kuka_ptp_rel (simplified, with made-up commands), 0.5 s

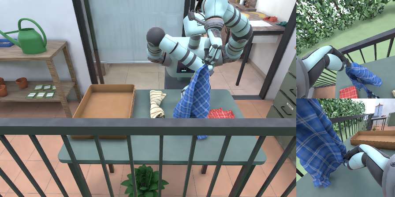R joints 150 37 -113 115 -147 119 -18, 583 -68 931, 80 11 -59, 15 -99 2, 0, tips 12 45 100, 19 44 104, 3 43 103. L joints 153 26 -81 41 126 -110 110, 641 -51 1170, 10 -29 -95, -94 -35 0, 0, tips 11 -47 99, 17 -35 101, 3 -44 104. Torso joints 82. Base. Camera 1272 -225 1468, -81 -5 -59, -4 100 -2

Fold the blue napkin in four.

R: PTP_REL {A1 5.71, A2 15.85, A3 -1.96, A4 8.16, A5 0.61, A6 -11.29, A7 -15.17}
L: PTP_REL {A1 1.69, A2 1.74, A3 0.46, A4 0.11, A5 1.89, A6 -3.43, A7 0.91}
